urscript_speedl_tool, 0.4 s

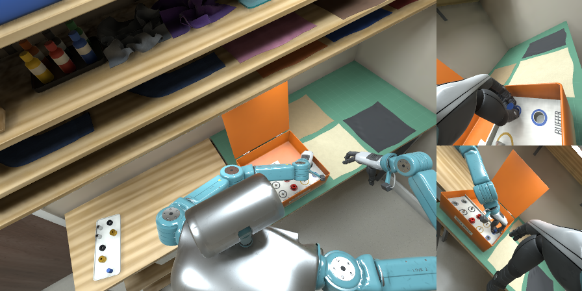R 396 915 427, 0 100 0, -55 0 83, 96, tips 15 -12 123, 21 106 124, 4 106 125. L 265 1101 568, 18 98 10, -27 14 -95, 9, tips 15 -34 124, 21 -58 125, 4 -59 125. Base. Camera 1178, -13 83 55, 99 16 0

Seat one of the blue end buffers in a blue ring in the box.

speedl(in_tool([0.000, 0.000, 0.000, 0.00, 0.00, 0.00]), a=5) # right
rq_move(0) # right
set_thumb([0.000, 0.000, 0.000]) # right
set_index([0.000, 0.000, 0.000]) # right
set_middle([0.000, 0.000, 0.000]) # right
speedl(in_tool([-0.001, 0.002, 0.010, 0.00, 0.00, 0.00]), a=5) # left
rq_move(255) # left
set_thumb([0.000, 0.000, 0.000]) # left
set_index([0.000, 0.000, 0.000]) # left
set_middle([0.000, 0.000, 0.000]) # left
set_base([0.000, 0.000, 0.000])
